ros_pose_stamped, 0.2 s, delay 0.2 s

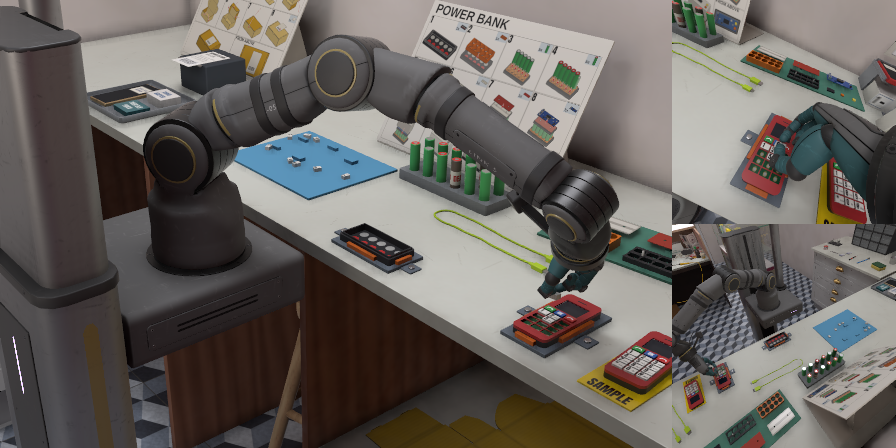R 342 -407 56, -10 41 -91, 99 -7 -14, 0, tips 15 29 91, 15 47 92, 6 36 58. Base. Camera -506 -1001 640, 57 70 -44, 77 -63 0
pose: {position: {x: 0.3417, y: -0.4068, z: 0.0561}, orientation: {x: -0.725, y: -0.655, z: -0.104, w: 0.188}}
gripper: {position: 0.0001}
thumb: {thumb_x: 0.0147, thumb_y: 0.0289, thumb_z: 0.0905}
index: {index_x: 0.0155, index_y: 0.0468, index_z: 0.0917}
middle: {middle_x: 0.0056, middle_y: 0.0364, middle_z: 0.0580}
base: {forward: 0.0000, left: 0.0000, turn_left: 0.000}

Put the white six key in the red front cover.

pose: {position: {x: 0.3397, y: -0.4220, z: 0.0274}, orientation: {x: -0.735, y: -0.643, z: -0.105, w: 0.186}}
gripper: {position: 0.0000}
thumb: {thumb_x: 0.0149, thumb_y: 0.0319, thumb_z: 0.0893}
index: {index_x: 0.0157, index_y: 0.0449, index_z: 0.0904}
middle: {middle_x: 0.0055, middle_y: 0.0363, middle_z: 0.0587}
base: {forward: 0.0002, left: 0.0002, turn_left: 0.000}
